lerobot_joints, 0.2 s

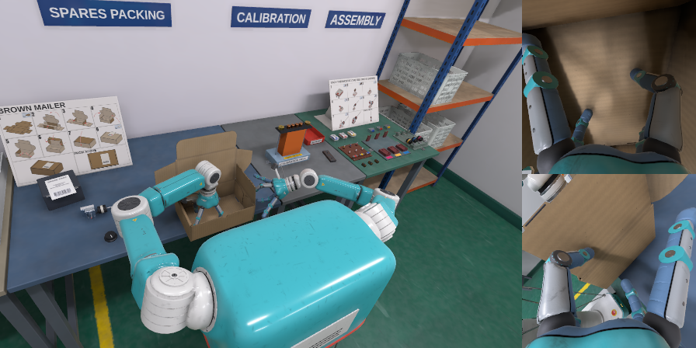R joints 29 62 -34 119 -88 37 -44, 444 -157 866, 34 82 -46, 6 -50 -86, 58, tips 0 -36 123, 96 0 109, 0 36 123, -95 0 110. L joints 78 23 -69 80 -104 88 110, 481 32 795, 1 -2 -100, 77 64 0, 79, tips 0 46 123, 96 0 109, 0 -47 123, -91 0 113. Torso joints 360. Base. Camera -255 329 1663, 64 -45 -63, -48 -87 14
{"right_j1.pos": 29.0, "right_j2.pos": 61.8, "right_j3.pos": -34.2, "right_j4.pos": 119.1, "right_j5.pos": -87.9, "right_j6.pos": 36.8, "right_j7.pos": -44.1, "right_grip.pos": 46, "right_thumb_x.pos": 0.0, "right_thumb_y.pos": -35.9, "right_thumb_z.pos": 123.4, "right_index_x.pos": 95.7, "right_index_y.pos": 0.0, "right_index_z.pos": 109.1, "right_middle_x.pos": 0.0, "right_middle_y.pos": 35.9, "right_middle_z.pos": 123.4, "right_ring_x.pos": -95.1, "right_ring_y.pos": 0.0, "right_ring_z.pos": 109.6, "left_j1.pos": 77.6, "left_j2.pos": 22.7, "left_j3.pos": -69.3, "left_j4.pos": 79.6, "left_j5.pos": -103.8, "left_j6.pos": 88.0, "left_j7.pos": 110.1, "left_grip.pos": 63, "left_thumb_x.pos": 0.0, "left_thumb_y.pos": 46.2, "left_thumb_z.pos": 123.3, "left_index_x.pos": 96.0, "left_index_y.pos": 0.0, "left_index_z.pos": 108.8, "left_middle_x.pos": 0.0, "left_middle_y.pos": -46.5, "left_middle_z.pos": 122.6, "left_ring_x.pos": -90.7, "left_ring_y.pos": 0.0, "left_ring_z.pos": 113.3, "t1.pos": 360.2, "forward.pos": 0.0, "left.pos": 0.0, "turn_left.pos": 0.0}

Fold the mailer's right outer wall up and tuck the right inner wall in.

{"right_j1.pos": 32.6, "right_j2.pos": 59.0, "right_j3.pos": -37.2, "right_j4.pos": 119.7, "right_j5.pos": -93.8, "right_j6.pos": 37.3, "right_j7.pos": -35.1, "right_grip.pos": 48, "right_thumb_x.pos": 0.0, "right_thumb_y.pos": -37.8, "right_thumb_z.pos": 123.4, "right_index_x.pos": 97.4, "right_index_y.pos": 0.0, "right_index_z.pos": 107.4, "right_middle_x.pos": 0.0, "right_middle_y.pos": 36.6, "right_middle_z.pos": 123.3, "right_ring_x.pos": -96.6, "right_ring_y.pos": 0.0, "right_ring_z.pos": 108.1, "left_j1.pos": 76.6, "left_j2.pos": 22.1, "left_j3.pos": -70.3, "left_j4.pos": 78.7, "left_j5.pos": -104.6, "left_j6.pos": 86.9, "left_j7.pos": 109.6, "left_grip.pos": 65, "left_thumb_x.pos": 0.0, "left_thumb_y.pos": 46.8, "left_thumb_z.pos": 123.3, "left_index_x.pos": 96.3, "left_index_y.pos": 0.0, "left_index_z.pos": 108.8, "left_middle_x.pos": 0.0, "left_middle_y.pos": -48.3, "left_middle_z.pos": 124.4, "left_ring_x.pos": -93.7, "left_ring_y.pos": 0.0, "left_ring_z.pos": 110.5, "t1.pos": 359.5, "forward.pos": -0.1, "left.pos": 0.0, "turn_left.pos": 0.0}
